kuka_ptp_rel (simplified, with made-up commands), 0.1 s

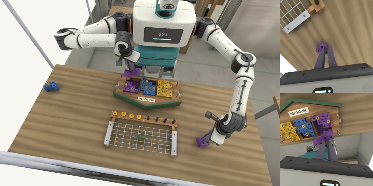R joints 96 55 -74 136 -59 97 -69, 236 -168 171, -23 10 -97, -44 -90 1, 13. L joints 95 28 -104 53 100 -84 -96, 612 269 65, 0 0 -100, -86 50 0, 13. Torso joints 327. Base. Camera 826 -118 878, -50 1 -87, -4 100 4

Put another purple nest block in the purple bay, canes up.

R: PTP_REL {A1 -0.65, A2 0.25, A3 -1.71, A4 0.50, A5 -1.83, A6 -1.22, A7 -0.50}
R: GRIP(0.0)
L: GRIP(0.0)
